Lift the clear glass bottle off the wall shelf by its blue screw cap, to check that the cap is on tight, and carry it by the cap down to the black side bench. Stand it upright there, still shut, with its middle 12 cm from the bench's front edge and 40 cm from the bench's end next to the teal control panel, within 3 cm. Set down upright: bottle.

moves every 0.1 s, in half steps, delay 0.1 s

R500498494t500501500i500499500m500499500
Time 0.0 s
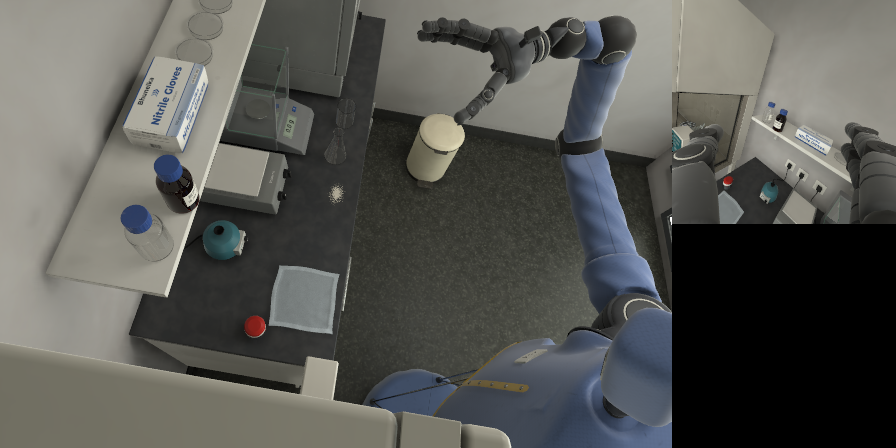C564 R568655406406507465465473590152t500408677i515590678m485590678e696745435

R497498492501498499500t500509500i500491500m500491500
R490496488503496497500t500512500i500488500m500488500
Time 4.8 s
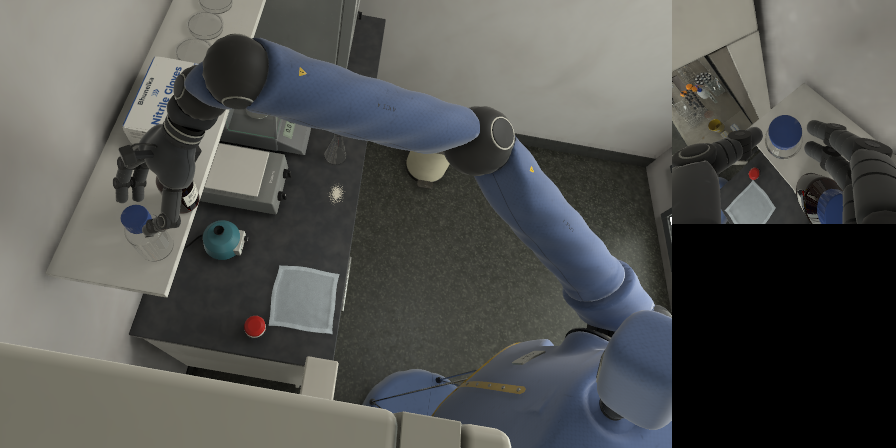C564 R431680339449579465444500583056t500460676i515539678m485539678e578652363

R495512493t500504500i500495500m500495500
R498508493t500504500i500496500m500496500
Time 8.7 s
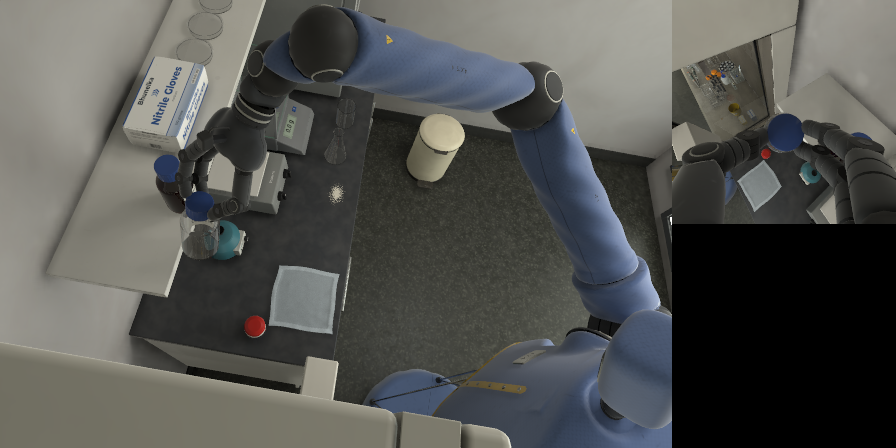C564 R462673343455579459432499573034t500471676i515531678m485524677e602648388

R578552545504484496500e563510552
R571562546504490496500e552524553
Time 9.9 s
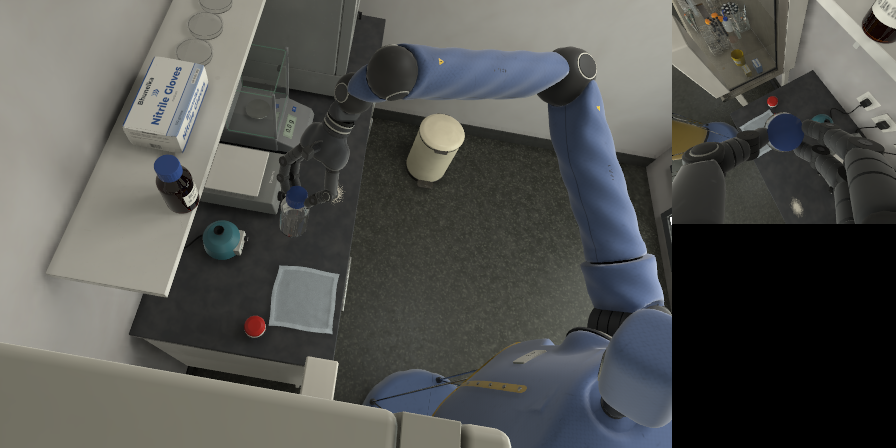C564 R501721374464587466429498570034t500471676i515531678m485524677e639668420

R529590537503510500500e534572537
R527592536500510500500
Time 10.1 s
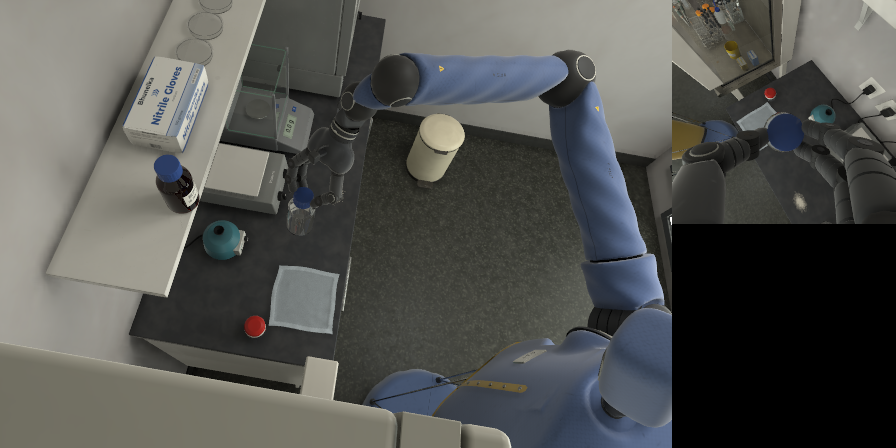C564 R504729378464587467431498572034t500471676i515531678m485524677e643674424

R526594534500510500500
R523596532500510500500
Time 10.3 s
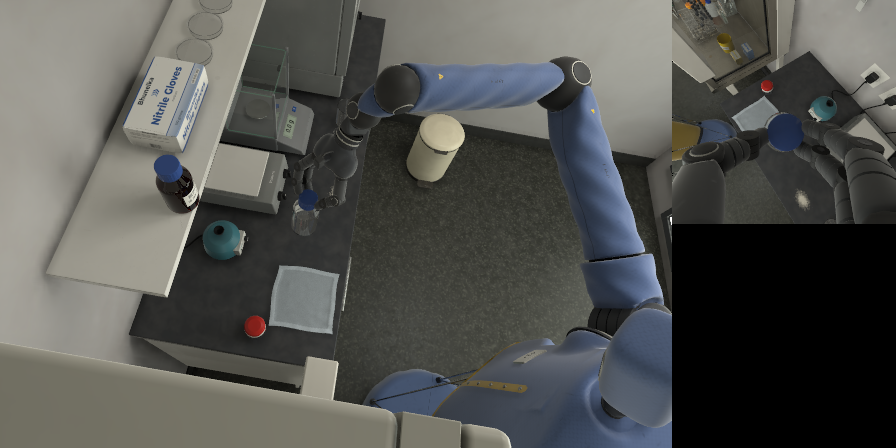C564 R508742383462587469434498575034t500471676i515531678m485524677e646683428

R521596527500510500500
R518598525500508500500e525560517
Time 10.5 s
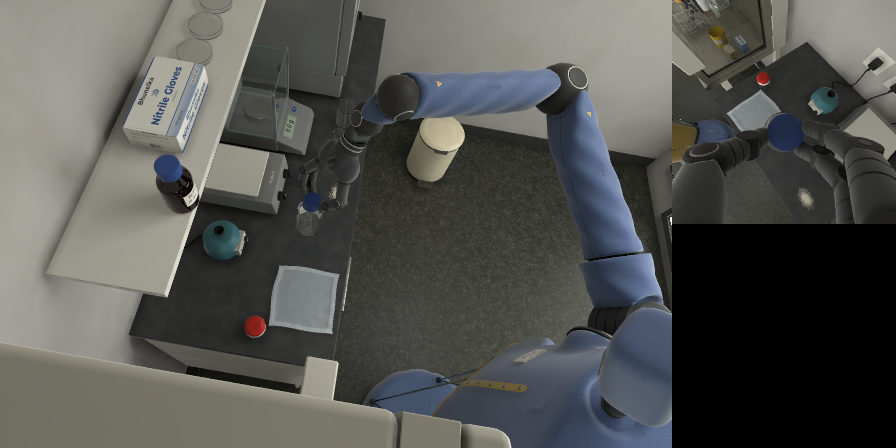C564 R510753387461587471437498578034t500471676i515531678m485524677e650690431

R515598525500508500500e525554514
R512598522501508501500
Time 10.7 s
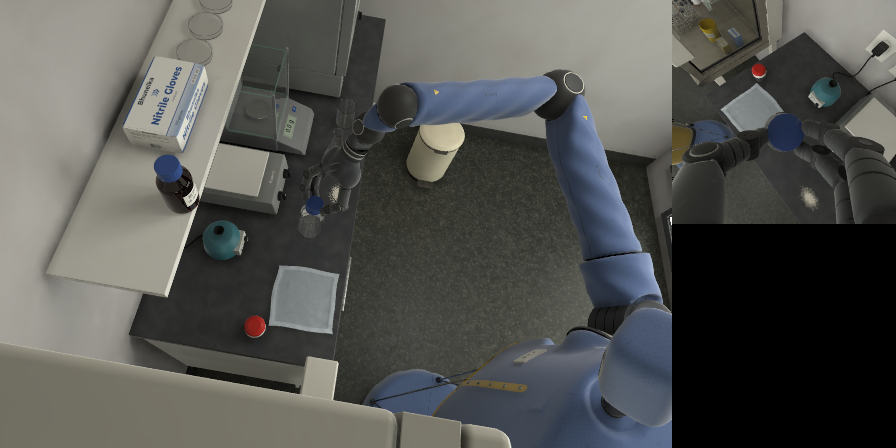C564 R513764391461587472440498580034t500471676i515531678m485524677e653697433

R512598519501506501500
R511592515
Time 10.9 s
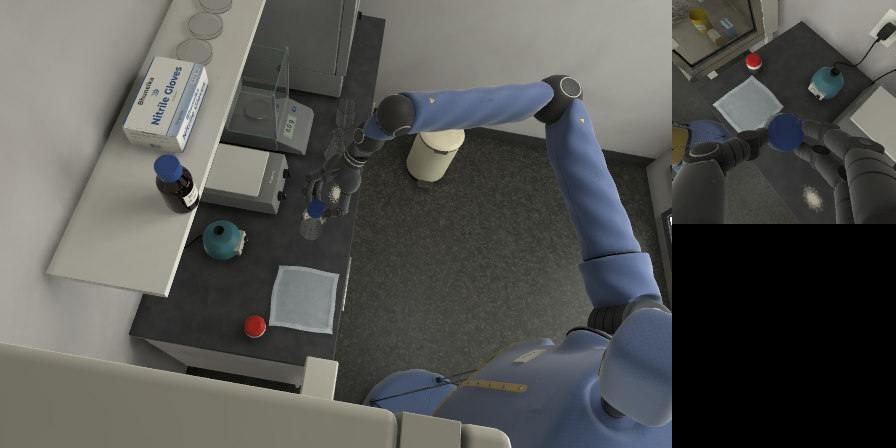C564 R514776393460588473442498581034t500471676i515531678m485524677e655703434

R509586511500502500500e510554507
R505578507e503544503
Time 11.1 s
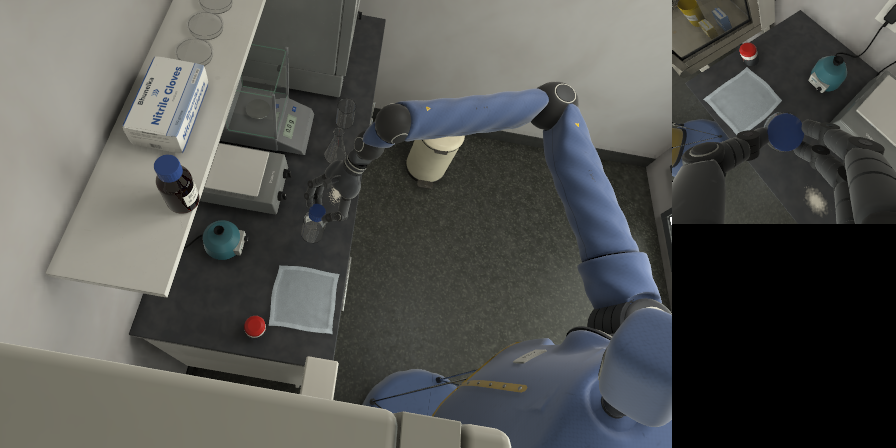C564 R515786396459587474443498582034t500471676i515531678m485524677e657710435

R502568504e501536501
R501558501i500475491m500491498
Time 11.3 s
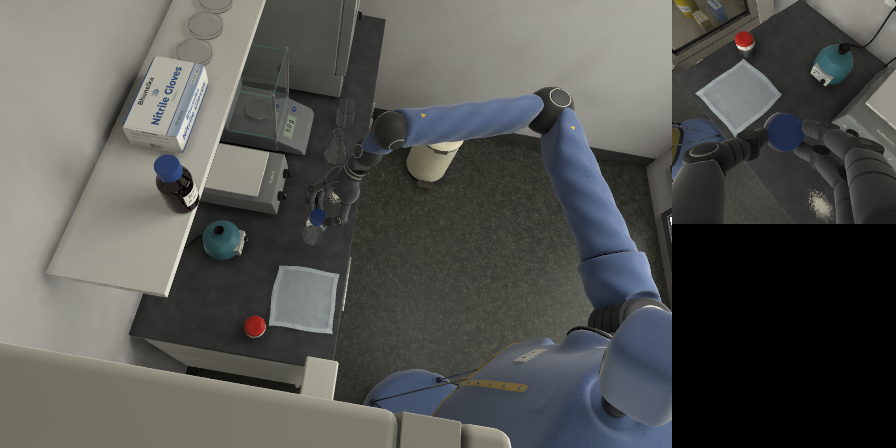C564 R516795397459588474443498582034t500471676i515531678m485524677e657714436

R503548500
R501536499
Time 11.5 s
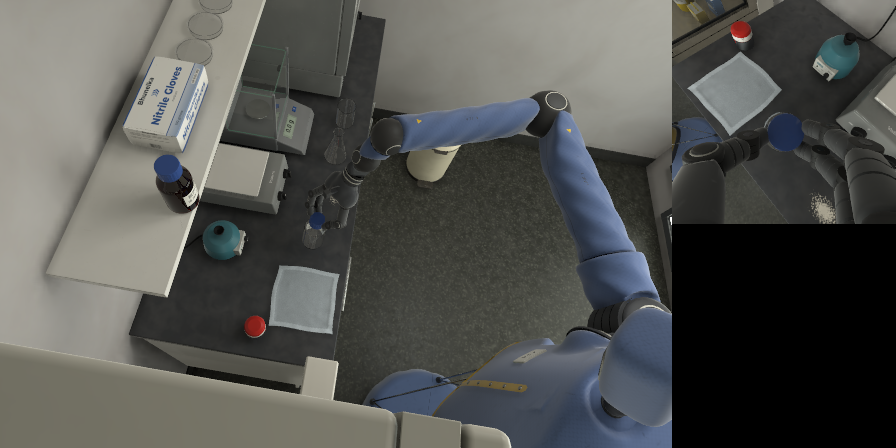C564 R516801397459588474443498582034t500471676i515531678m485524677e657718436

R501528499
R500518497
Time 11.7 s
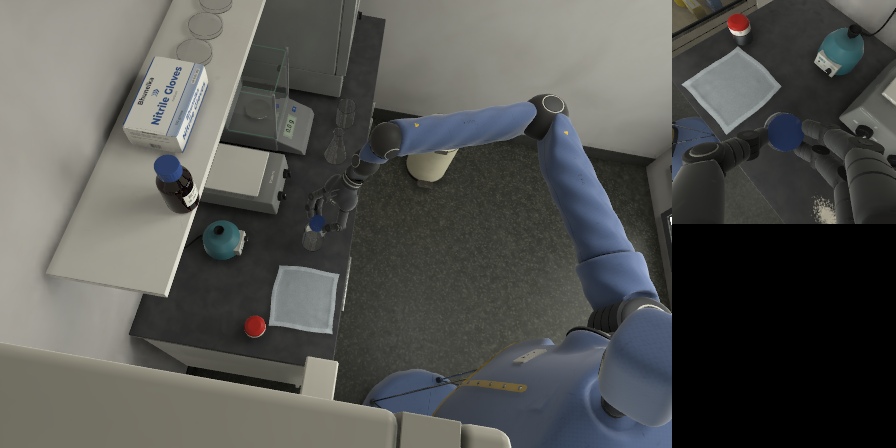C564 R516807397459587474443498582034t500471676i515531678m485524677e658721436

R500510497
hold
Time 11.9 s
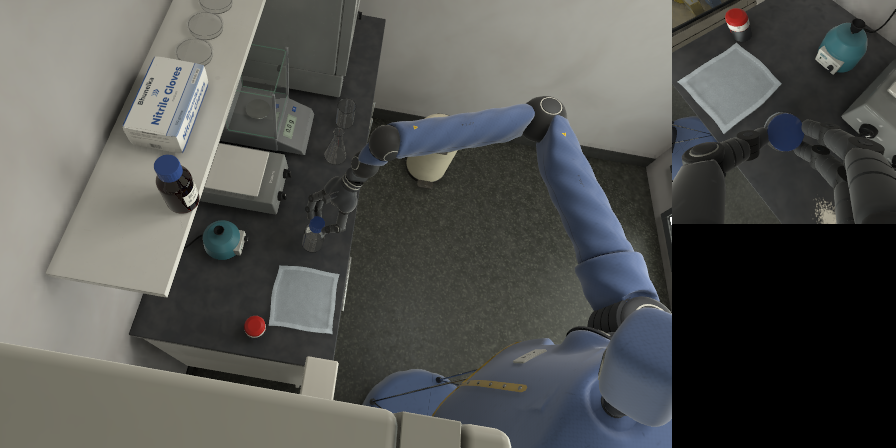C564 R516810398459587474444498583034t500471676i515531678m485524677e658722436

hold
hold
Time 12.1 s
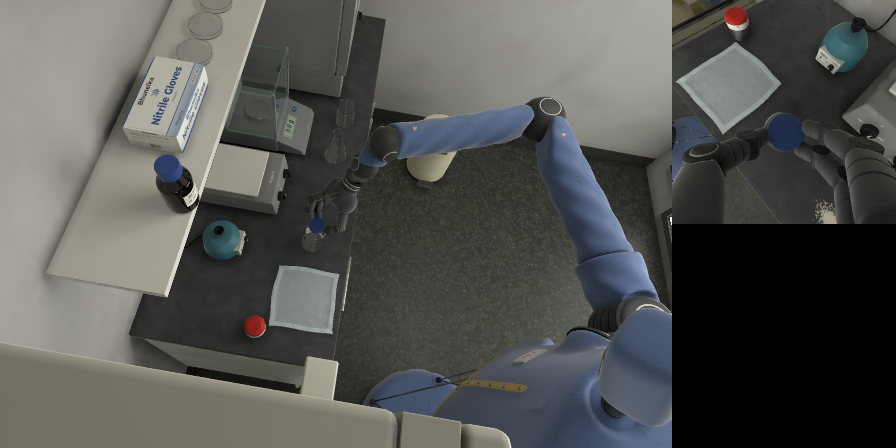C564 R516810398459587474444498583034t500471676i515531678m485524677e658723436

R497500494501500499500
R495500493504500496500
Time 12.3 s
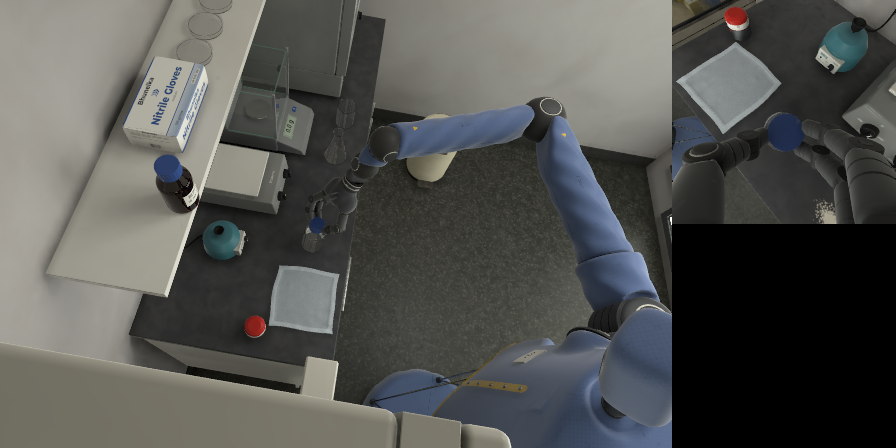C564 R516810398459588474444498583034t500471676i515531678m485524677e658723436

R492500490505500494500
R490500488507500493500
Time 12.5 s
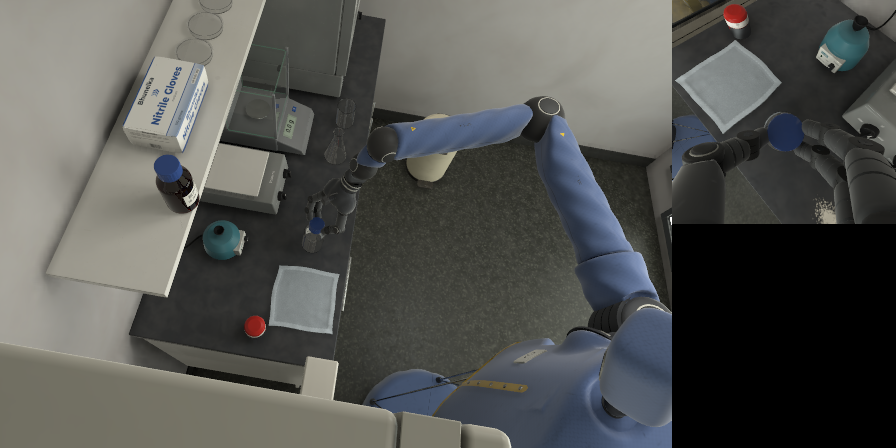C564 R516810397460588475443498582034t500471676i515531678m485524677e656722436

R490500488507500493500
R491500489507500493500
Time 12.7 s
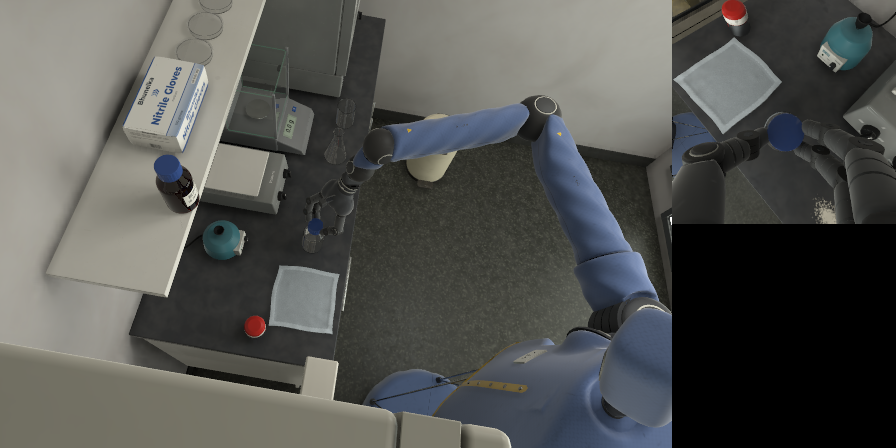C564 R515810396463590478443497582034t500471676i515531678m485524677e653721435

R494500492505502494500
R496500496504502496500
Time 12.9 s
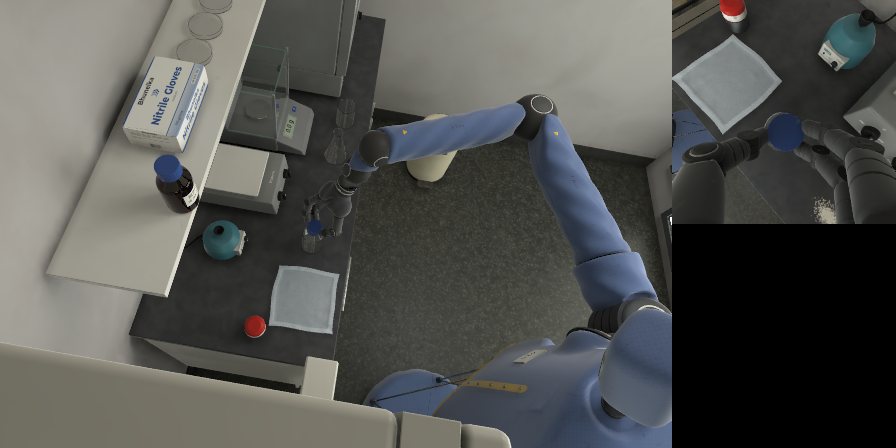C564 R514810395465591479443497582034t500471676i515531678m485524677e649719434

R498500496
R498500496
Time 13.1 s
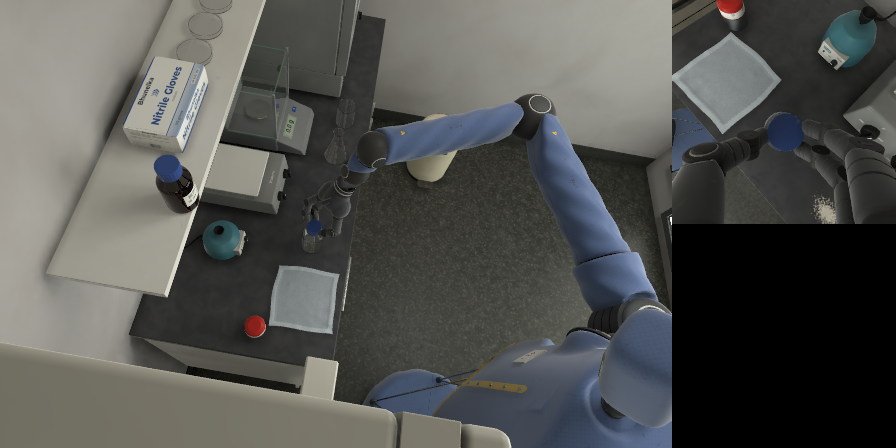C564 R514810395466592481444497583034t500471676i515531678m485524677e648718434

hold
hold
Rt500512496i500487496m500496499
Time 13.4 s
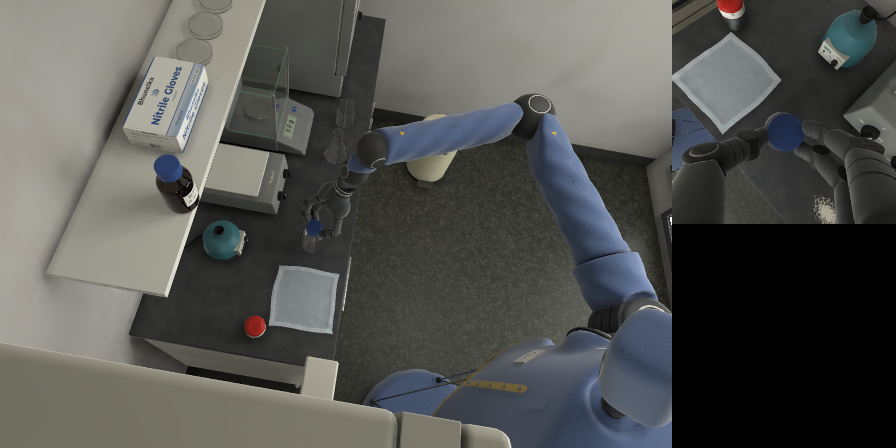C564 R513810395466592481444497583034t500471676i515532678m485524677e647718434

Rt500501500i500499500m500499500
Rt500498500i500501500m500501500
R500498497t500498500i500502500m500503500
Rt500497500i500503500m500504500
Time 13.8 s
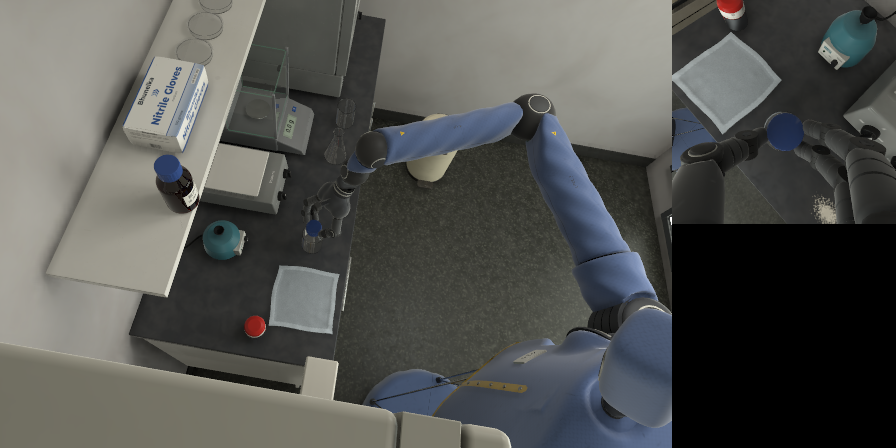C564 R513810395466592481444497583038t500469676i515533678m485525677e647718434

Rt500492500i500507500m500512500
R500490497t500483500i500515499m500519500e499490499
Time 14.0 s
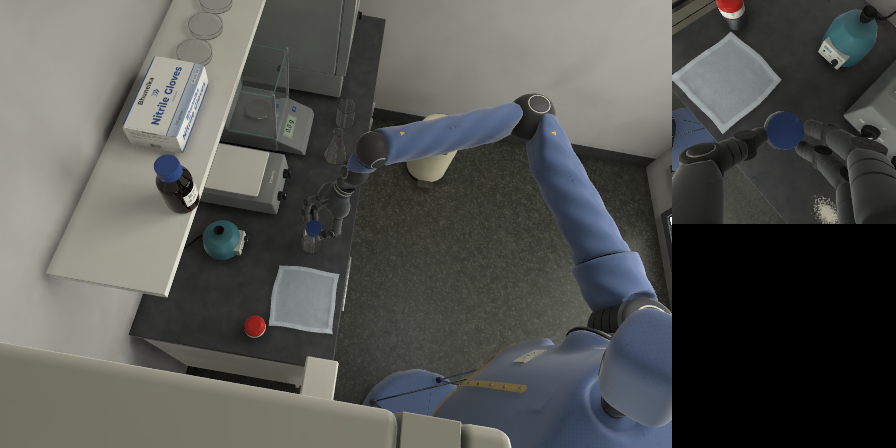C564 R514811395466592481444497583040t500468676i515534678m485527677e647718434

R501480499t500478501i500521500m500524501
R506464500i500514500
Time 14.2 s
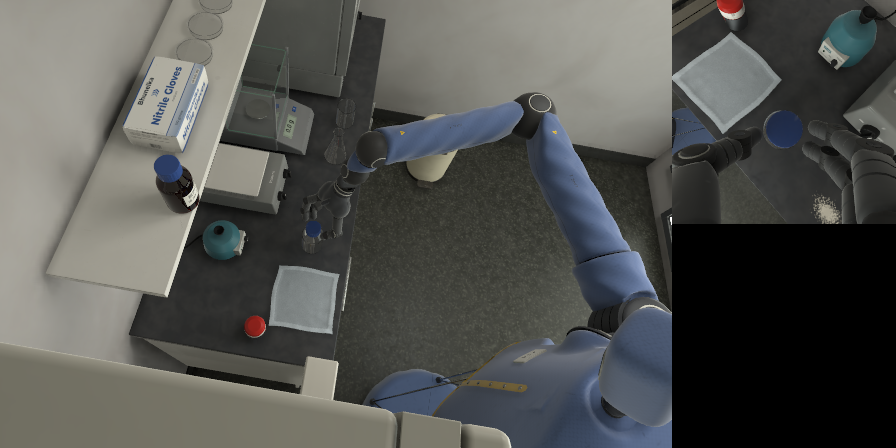C564 R514809395466592481444497583063t500456676i515544678m485540678e647717434

R511452502t500492500m500510500
R519434509
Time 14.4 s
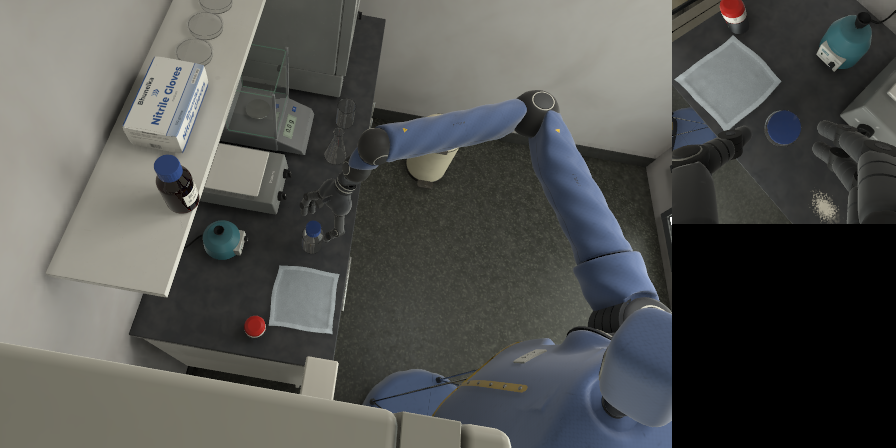C564 R514805396466592481444497583085t500445677i515554678m485552678e648715434

R528426514m500502500
R531424517e536460503
